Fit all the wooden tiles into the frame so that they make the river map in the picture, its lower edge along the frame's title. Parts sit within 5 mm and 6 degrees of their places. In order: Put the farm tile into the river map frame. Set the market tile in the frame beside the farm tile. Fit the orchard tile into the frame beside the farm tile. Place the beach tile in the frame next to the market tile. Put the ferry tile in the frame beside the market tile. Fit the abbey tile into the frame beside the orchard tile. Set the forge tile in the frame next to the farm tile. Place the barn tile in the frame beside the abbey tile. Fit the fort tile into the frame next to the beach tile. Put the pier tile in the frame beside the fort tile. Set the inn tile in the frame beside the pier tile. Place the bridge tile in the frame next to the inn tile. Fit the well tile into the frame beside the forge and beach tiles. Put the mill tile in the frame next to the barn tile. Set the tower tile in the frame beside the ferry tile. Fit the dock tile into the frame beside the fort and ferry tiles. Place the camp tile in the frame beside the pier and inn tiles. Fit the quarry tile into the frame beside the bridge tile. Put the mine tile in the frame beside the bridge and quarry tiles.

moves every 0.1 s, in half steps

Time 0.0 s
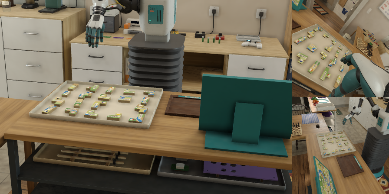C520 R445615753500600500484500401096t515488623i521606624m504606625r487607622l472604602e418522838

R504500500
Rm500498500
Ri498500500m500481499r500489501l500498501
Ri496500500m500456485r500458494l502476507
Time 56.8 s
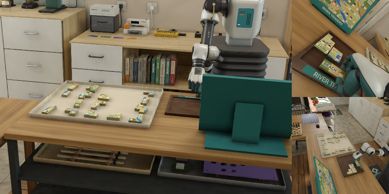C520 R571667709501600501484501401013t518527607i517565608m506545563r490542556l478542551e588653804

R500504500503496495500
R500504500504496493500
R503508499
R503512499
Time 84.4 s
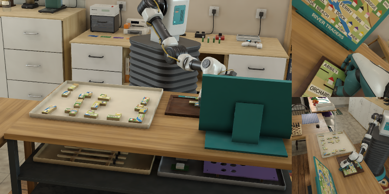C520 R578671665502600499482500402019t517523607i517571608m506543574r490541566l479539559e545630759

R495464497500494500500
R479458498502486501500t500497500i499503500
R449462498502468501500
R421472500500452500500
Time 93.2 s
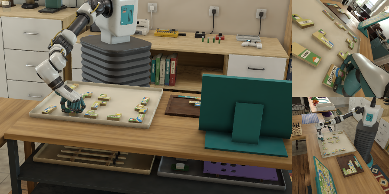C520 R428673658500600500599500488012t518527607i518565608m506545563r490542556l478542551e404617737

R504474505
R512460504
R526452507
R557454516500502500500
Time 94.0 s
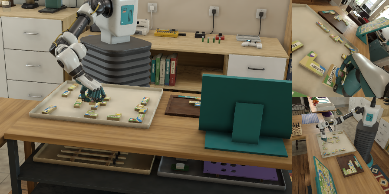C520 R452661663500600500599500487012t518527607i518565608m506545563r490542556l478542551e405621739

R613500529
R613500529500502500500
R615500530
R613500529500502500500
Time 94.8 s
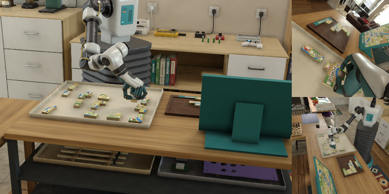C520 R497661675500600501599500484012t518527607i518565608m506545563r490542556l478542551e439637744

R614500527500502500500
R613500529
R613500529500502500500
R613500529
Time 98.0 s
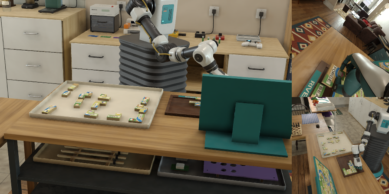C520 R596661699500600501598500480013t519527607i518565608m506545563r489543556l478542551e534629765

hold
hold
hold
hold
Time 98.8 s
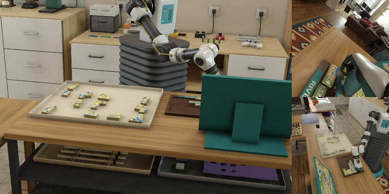C520 R597666699499600501599501483013t519527607i518565608m506545563r489543556l478542551e534629765

R509532500
R505524498
R504518497
R502512496
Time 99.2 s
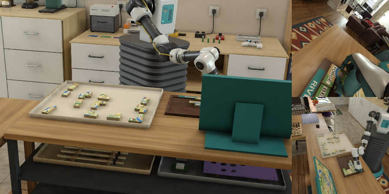C520 R597670699499600502599502484013t519527607i518565608m506545563r489543556l478542551e535629765

R500506496
R501506494
R503510495
R504512497
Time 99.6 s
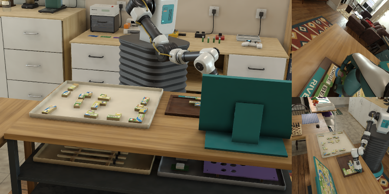C520 R597671698499600502599502484013t519527607i518565608m506545563r489543556l478542551e534629765

R504510500
R506508501t500507497i501492496
R506506501t500502499i500497499
R506508501t500499500i500501500
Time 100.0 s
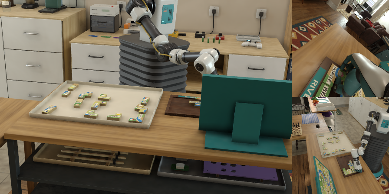C520 R597672699499600502599502484013t518527607i518565608m506545563r489543556l478542551e535629765

Rt500496500i500503500
Rt500494500i500505500
hold
Rt499499500i499503500m500499504r500498502l500499501
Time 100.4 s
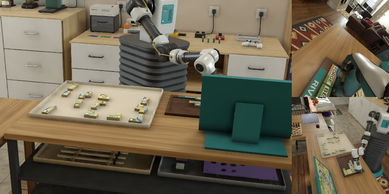C520 R597672699499600502599502484021t518521607i518570608m506545563r489543556l478542551e535629766

Rm500500506r500499504l501498505
Rt499502499i499501499m500500506r501497505l500499504
Rm500500506r500499506l501498504
R505506496m500499505l501498503
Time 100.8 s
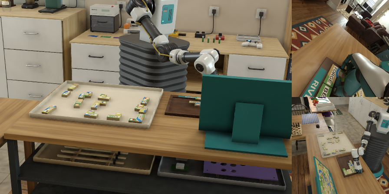C520 R597672699499600502599502484020t517523606i517571607m506545571r490540562l478539556e535629766

R505506494m500499504r500501503l501499503
Rr500500502
Rr500500502
Rl500500501
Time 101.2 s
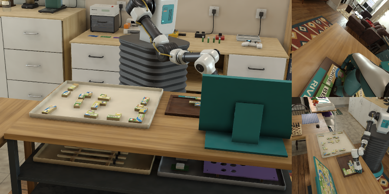C520 R598672699499600502599502484019t517523606i517571607m506544574r490540565l479539558e535629765

Rl500500501
R504500497
R504492497
R500478496
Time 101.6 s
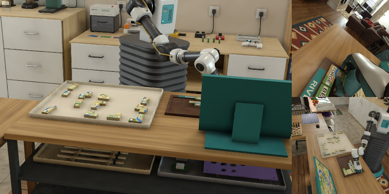C520 R597671699499600502599502484019t517523606i517571607m506544574r490540566l478539559e535628765

R490464493500504500500
R473460486500512500500t499497500i499503500
R443466475500522500500
R419478465500530500500i500502500
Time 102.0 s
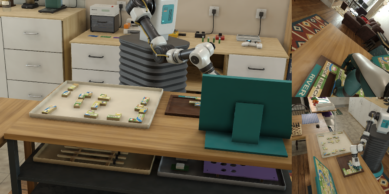C520 R589663695499600501596501473023t516521606i516573608m506544574r490540566l478539559e531631765

R406492460502534501500
R400500458502534501500
R400504458500534500500
R400504458500536500500
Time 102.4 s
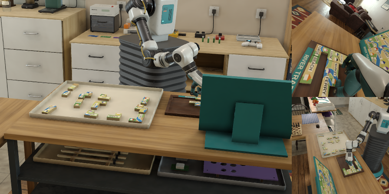C520 R568662687500600502587501451023t516520606i517574608m506544574r490540566l478539559e517637763

R399504459500536500500
R400502458499536502500
R400504458499536502500
R400502458500536500500
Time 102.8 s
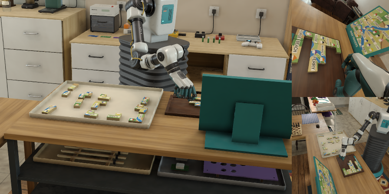C520 R547662679500600501572501430023t516520606i517574608m506544574r490540566l478539559e501640761

R399504457500536500500
R400502458499536502500
R400504458499536502500
R402502458500536500500
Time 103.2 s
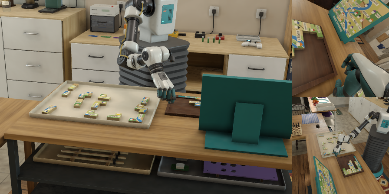C520 R526662671500600501552501415023t516520606i517574608m506544574r490540566l478539559e485638759

R399504459500536500500
R398504458499536502500
R399502457499536502500
R400502458499536502500
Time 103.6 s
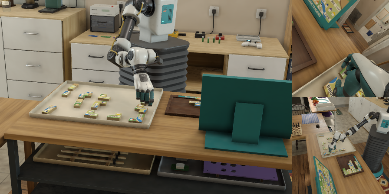C520 R505662663501600501529501404023t516520606i517574608m506544574r490540566l478539559e472634757

R400504458499538502500
R399506457499538502500
R399512457499536502500
R402516458499534502500
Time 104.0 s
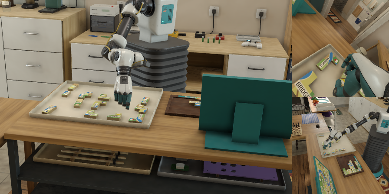C520 R484663655501600501503501400023t516520606i517574608m506544574r490540566l478539559e465628755

R408520459499534502500
R425520466497528501500
R451518477499518502500
R477512488499508502500
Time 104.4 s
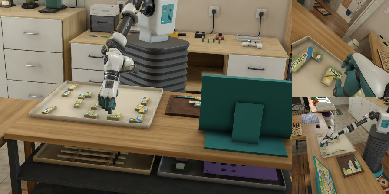C520 R470666650500600500487500401023t516520606i517574608m506544574r490540566l478539559e465625753

R495508493
hold
hold
hold
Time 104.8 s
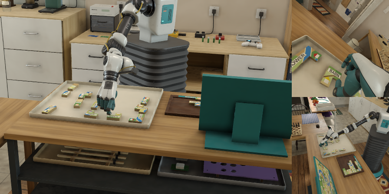C520 R469667649500600500486500401023t516520606i517574608m506544574r490540566l478539559e466625752

R502510496
R502518496
R502526496499502502500
R503528495
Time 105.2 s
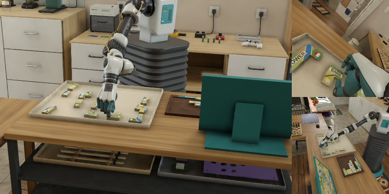C520 R469670649500600500486500401023t516520606i517574608m506544574r490540566l478539559e467626752

R502524496
R502516496500500500500
hold
hold
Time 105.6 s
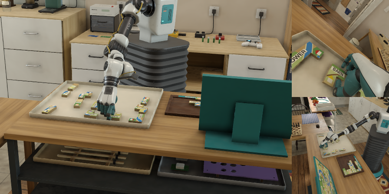C520 R469673649500600500486500401023t516520606i517574608m506544574r490540566l478539559e468627753

hold
Rt501512500i501488500
hold
Ri501489500
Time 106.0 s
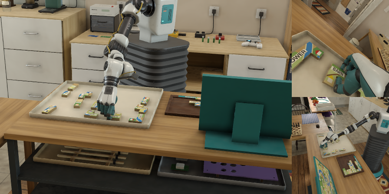C520 R470673649500600500486500401012t517527607i517566609m506544574r490540566l478539559e468627753

Rt500501500i500499499
Rt500500498i501495497m500500498r500500498l501501499
Rt501504497i502491495m500500497r500500497l501500497
R502504496t501506496m500500497l501501497
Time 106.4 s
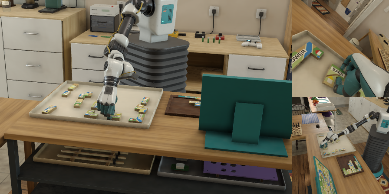C520 R469673649500600500486500401013t517527606i518565608m506544572r490540564l479539557e468627752

Rt501508497i502489496m500500497r500500497
Rt501510496m500500497r500500497l501500498
Rm500500497l500500498
Rm500500497r500500497l500500498
